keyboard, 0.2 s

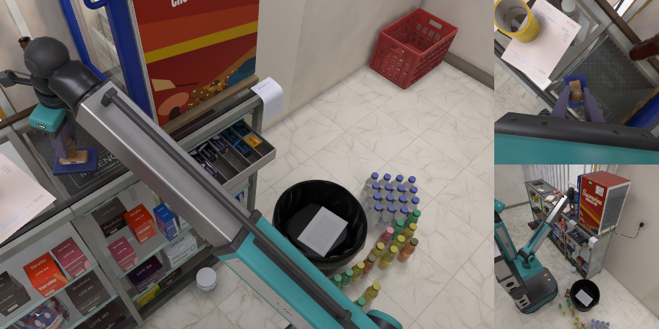R -390 742 594, -20 98 4, 20 0 98, 30. Camera 1786, 2 80 60, 100 -3 0

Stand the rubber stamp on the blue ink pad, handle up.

> z36
